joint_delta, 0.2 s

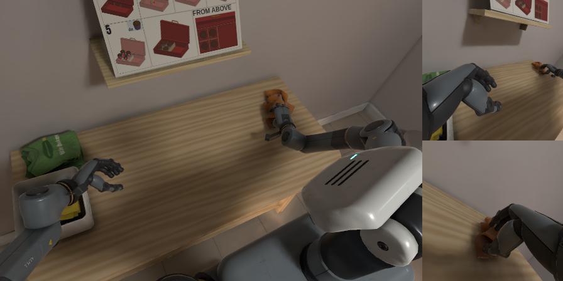R joints 44 68 -101 69 -34 -46 158, 628 -493 808, 52 -24 -82, 73 -37 57, 43, tips 17 17 124, 26 76 125, 6 77 125, -15 77 121. L joints 69 100 -105 115 4 23 124, 493 226 1014, -16 -69 -71, -97 23 0, 35, tips 16 -21 124, 26 -73 125, 6 -73 125, -15 -73 121. Torso joints 707. Base. Camera 66 227 1757, 48 -34 -81, -46 -88 10

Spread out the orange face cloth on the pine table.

R501491502481498510505501t500500500i500499500m500499500r500499500 L500499500500500500500499t500500500i500501500m500500500r500500500 B500500500
